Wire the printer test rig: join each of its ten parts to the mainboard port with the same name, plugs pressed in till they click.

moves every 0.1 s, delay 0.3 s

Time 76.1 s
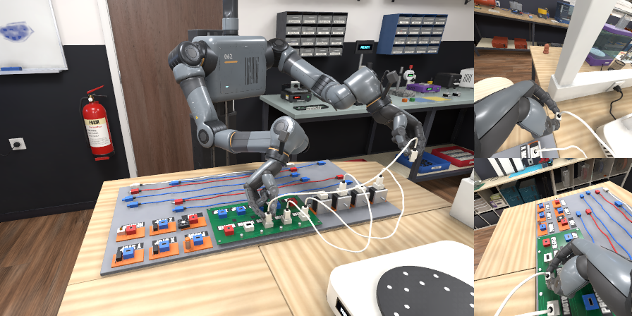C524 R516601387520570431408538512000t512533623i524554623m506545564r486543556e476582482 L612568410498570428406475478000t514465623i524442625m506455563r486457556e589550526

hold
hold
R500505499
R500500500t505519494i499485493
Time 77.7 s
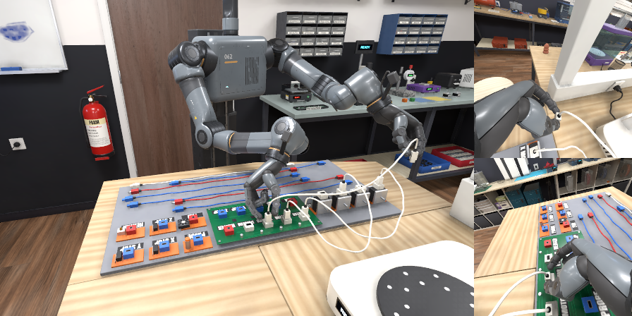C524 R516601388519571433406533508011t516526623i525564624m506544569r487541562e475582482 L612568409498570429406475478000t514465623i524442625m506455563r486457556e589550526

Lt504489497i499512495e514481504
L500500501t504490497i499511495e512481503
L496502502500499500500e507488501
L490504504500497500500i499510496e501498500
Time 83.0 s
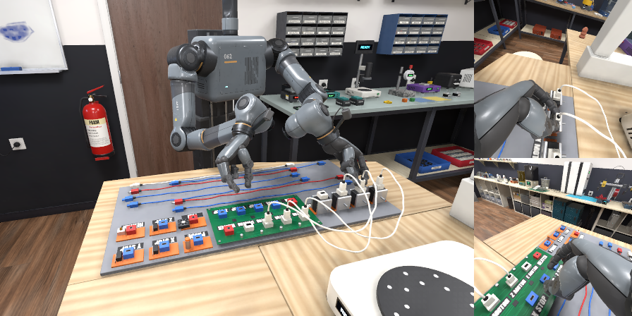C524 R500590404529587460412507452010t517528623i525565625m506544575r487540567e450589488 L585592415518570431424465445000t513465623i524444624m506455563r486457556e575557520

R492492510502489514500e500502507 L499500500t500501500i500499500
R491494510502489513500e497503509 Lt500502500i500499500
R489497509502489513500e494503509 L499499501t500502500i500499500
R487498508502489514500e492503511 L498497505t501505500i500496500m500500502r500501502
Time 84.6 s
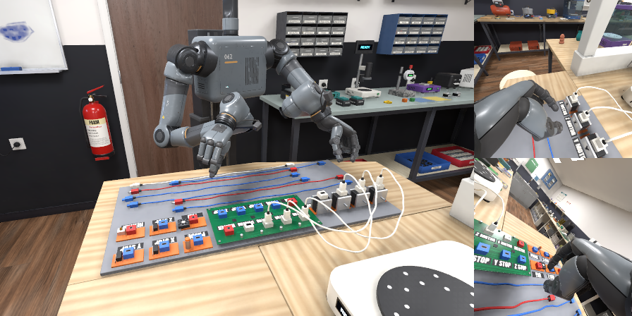C524 R481586416475592470473463411010t517528623i525565625m506544575r487540567e430589498 L580583434502580440406480471010t516472624i525434625m506456574r487460566e586564537

R485503505502489513500 L496499522511514494500t501497499i500504499e514491512
R486503506502489513500 L496499521511513494500t501489497i499511496m500500498r500500498e512492511
R486503506501489513500 L495500521511513494500t500499500i500501500m500500501r500499500
R485503506501490513500 L495499521511513494500t500502501m500500501r500500501
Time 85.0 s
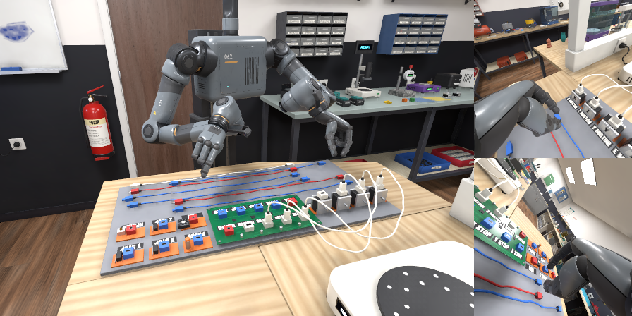C524 R473587419459585466499462407010t517528623i525565625m506544575r487540567e419585500 L578583445495589454401492494000t517464624i525441626m506456574r487460567e593563544

R485504505502490514500 L495499521512512493500r500500501
R487503505502490513500 L495499520512512492500
R492502503501494507500 L495499520513511492500
R497501501500498502500 L494499521513510491500
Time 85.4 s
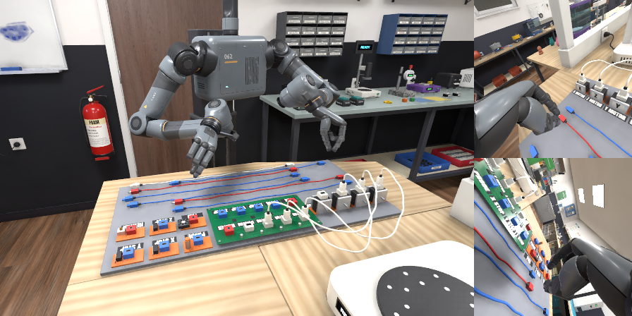C524 R467588421449576460522467408010t517528623i525565625m506544575r487540567e407578502 L576583455496596471401500514000t517461623i524445625m506456575r487460567e597560549

L494499520513509491500e512478495
L494500520513509490500e521454488
L494500521513508490500e520440482
L494500521514506490500e512437477
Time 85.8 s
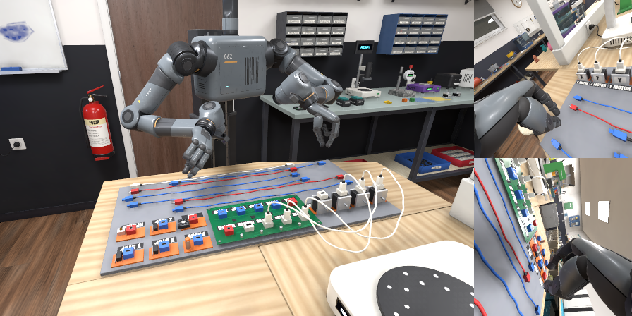C524 R463589423444571456534472410010t517528623i525565625m506544575r487540567e401573503 L574582465506599489406509532000t517462624i524444625m506456575r487460567e600556550

L494501521514506489500e503440474
L493502521513505488500e494442470
Re498498497 L493502521513504488500e486448468
L493503521513503488500e479454467
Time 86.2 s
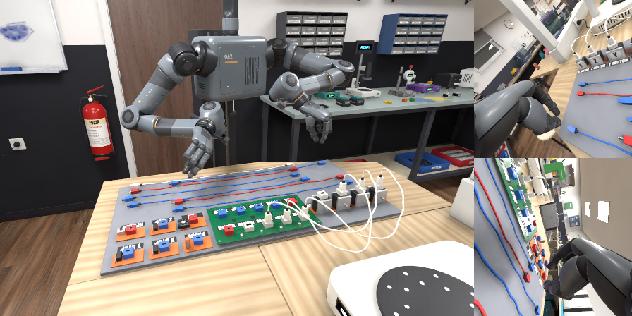C524 R463589423444570456534472410010t517528623i525565625m506544575r487540567e401573503 L572582475521597507412516545000t517462624i524444625m506456575r487460567e608533543

L493506520513503487500e472462465
L493508520513502486500e467469464
L493510519512501486500e461478464
L494511516511501487500e459486467
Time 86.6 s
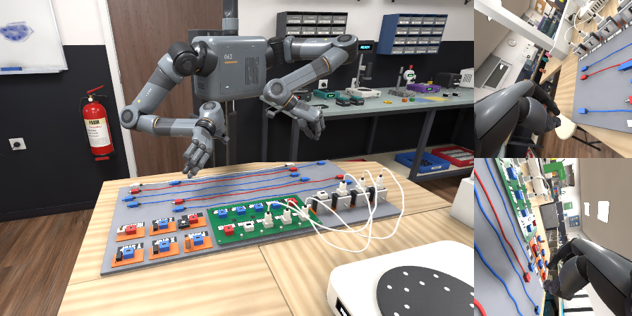C524 R463589423444571456534472410010t517528623i525565625m506544575r487540567e400572502 L569583485540589523420522555000t517462624i524444625m506456575r487460567e602510529

L496507510507500492500e475494481
hold
L501500500500500500500
R501499501 L501500500
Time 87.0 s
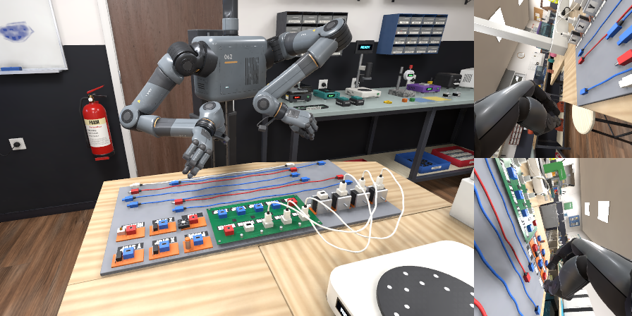C524 R463589423444571456534472410010t517528623i525565625m506544575r487540567e400573502 L567587493558573536427528562000t517462624i524444625m506456575r487460567e586500514

hold
hold
R499500500
R499500500 L499500500
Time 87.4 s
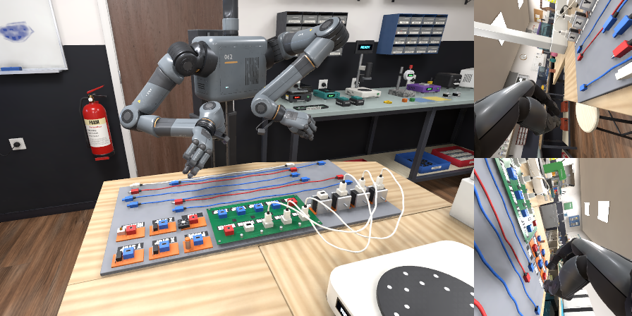C524 R463589423444571456534472410010t517528623i525565625m506544575r487540567e400573502 L567588494560570538427529562000t517462624i524444625m506456575r487460567e583500512

hold
hold
B500500499
B500500490
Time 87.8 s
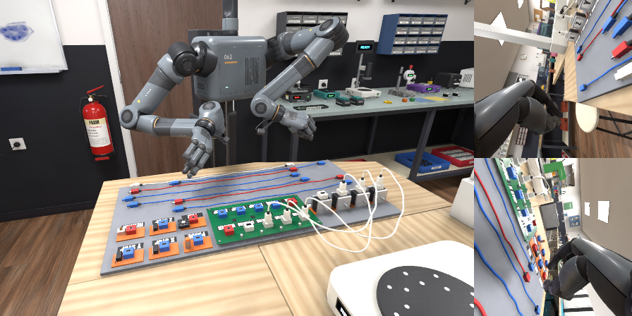C524 R462589423444571456534472410010t517528623i525565625m506544575r487540567e400573503 L567588494560571538427529562000t517462624i524444625m506456575r487460567e583500512

B500500474
R499500500 L499500499 B500500456
R497500500 B500500443
B500500436
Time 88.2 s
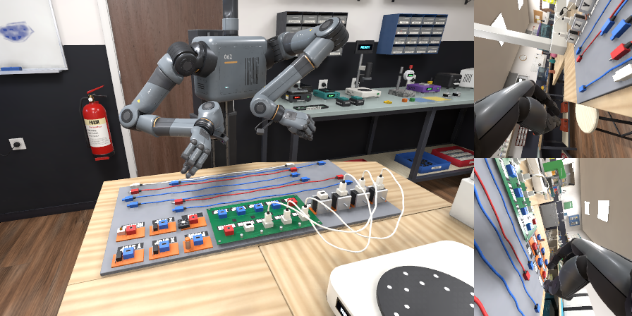C524 R462589423444571457533472410010t517528623i525565625m506544575r487540567e400573503 L566588494560571537428529563000t517462624i524444625m506456575r487460567e583500512

B500500435
R500500500 B500500439
B500500449
R501500500 B500500464
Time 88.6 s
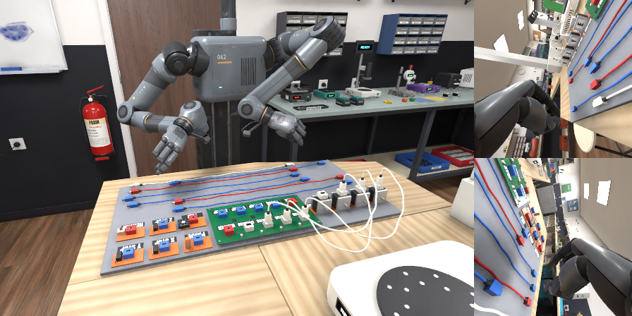C524 R437589430437571468516472405010t517528623i525565625m506544575r487540567e392572518 L553588479566571525440529575000t517462624i524444625m506456575r487460567e574500497

B500500482
R502500500
L502500501
R502499500
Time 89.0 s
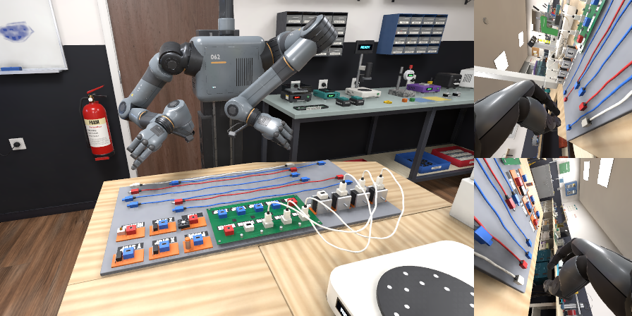C524 R420589437433571477504472404010t517528623i525565625m506544575r487540567e387572533 L542588471569571516451529582000t517462624i524444625m506456575r487460567e564500483

hold
hold
R500502500 L499501500
R500509500 L499509500e490500497
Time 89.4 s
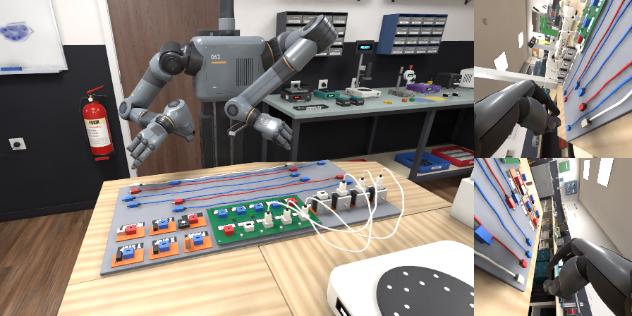C524 R420589438433571477503472404010t517528623i525565625m506544575r487540567e387572534 L542588471569571516451529583000t517462624i524444625m506456575r487460567e563500483

R500517499 L499518500e481501495
R499520499 L498521499e477501495
R499520500 L498520499e477502496
R500516500 L499516500e481501497
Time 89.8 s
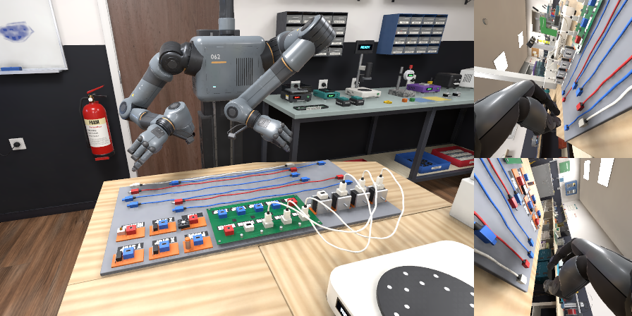C524 R420590437433571477503472404010t517528623i525565625m506544575r487540567e387572534 L541590471569571516451529583000t517463624i524444625m506456575r487460567e562500482

R501510500 L500511500e487501498
R501505500 L501506500
hold
hold
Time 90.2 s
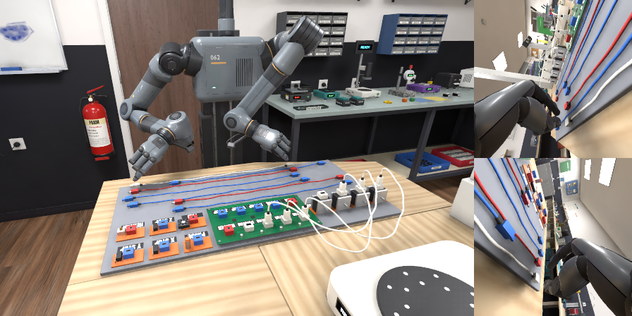C524 R419599437433570477503472404010t517528623i525565625m506544575r487540567e387573535 L540599471569570516452529583000t517462624i524444625m506456575r487460567e552501480

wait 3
L501499500
R501499500
L501500500
hold
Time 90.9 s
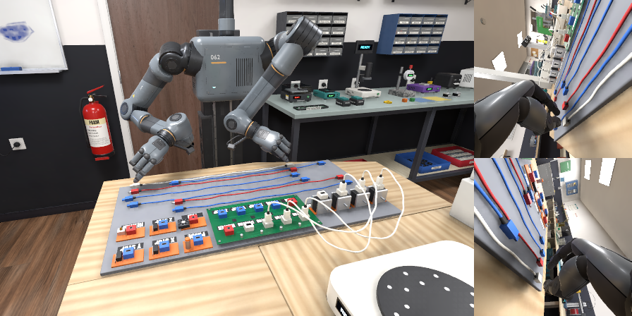C524 R420600437433571477503472404010t517528623i525565625m506544575r487540567e388573535 L540600471569571516452529583000t517462624i524444625m506456575r487460567e551501480

hold
L498505500
L497510500500501500500
L498512500
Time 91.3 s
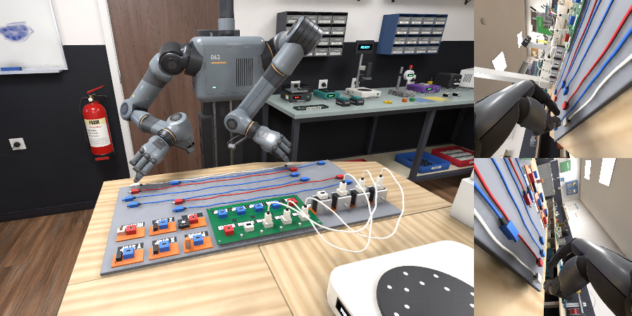C524 R420600437433571477503472404010t517528623i525565625m506544575r487540567e388573535 L541600471569571516452529583000t517462624i524444625m506456575r487460567e551501480

L499511500
L500509501
R500501501 L500506501t500502500i500498500
R499505501 L502503500t500508500i501493500
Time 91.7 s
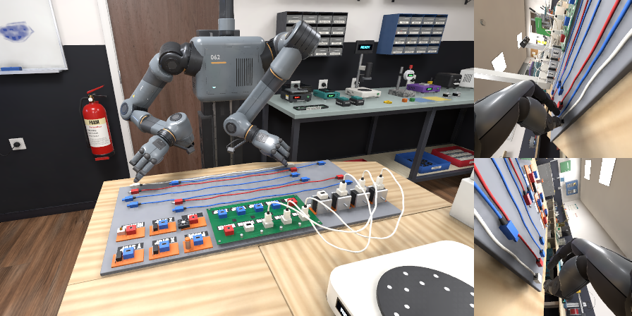C524 R420600437433571477503472404010t517528623i525565625m506544575r487540567e388573535 L540604471569570515452529583000t517462624i524444625m506456575r487460567e550504480

R498510501 L504502501t501510500
R499512501 L506501502t501511500
R500511500 L509502503500500500500t501510501
R500509500 L510502504t501509501
